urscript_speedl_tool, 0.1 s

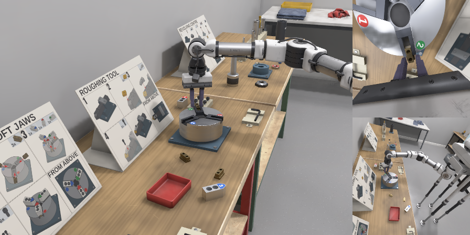R 76 592 1357, 0 100 -3, -99 0 -12, 23. Base. Camera 688, 0 43 90, 100 1 0

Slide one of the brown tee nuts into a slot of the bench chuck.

speedl(in_tool([-0.049, 0.002, -0.006, 0.00, 0.00, 0.00]), a=5)
rq_move(201)
set_base([0.000, 0.000, 0.00])
